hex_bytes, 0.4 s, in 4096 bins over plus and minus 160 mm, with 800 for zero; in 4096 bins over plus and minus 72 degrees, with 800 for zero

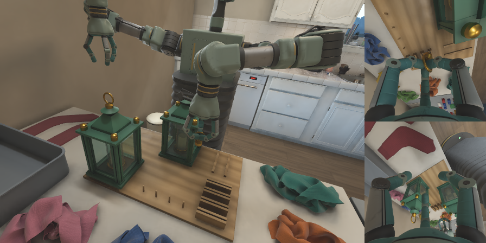R -306 170 755, 0 100 0, 100 0 8, 63, tips 0 -40 147, 34 20 147, -34 19 147. L 84 319 459, 0 100 0, 14 0 99, 0, tips 0 8 133, 7 -4 133, -6 -4 134. Base. Camera 530, 5 50 87, 100 -9 0

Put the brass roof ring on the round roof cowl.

8008008008008008008DC8008008008008008008008008008709A663B802802328FFF800800800800800800800800800800800800
